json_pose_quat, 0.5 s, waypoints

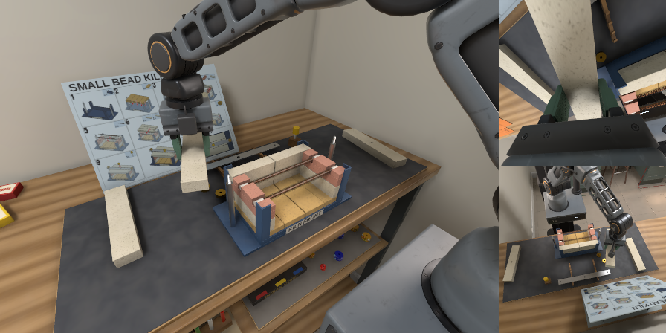R 541 243 160, 0 1 -100, -33 -94 -1, 47. Base. Camera 109 361 410, 70 -43 -57, -53 -85 -1
{"arm": {"position": [0.541, 0.243, 0.160], "rotation": [0.005, -0.986, 0.167, 0.001], "gripper": 0.047}, "base": [0.000, 0.000, 0.000]}

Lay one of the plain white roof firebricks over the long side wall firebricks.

{"arm": {"position": [0.498, 0.156, 0.207], "rotation": [0.009, -0.878, 0.479, 0.008], "gripper": 0.034}}
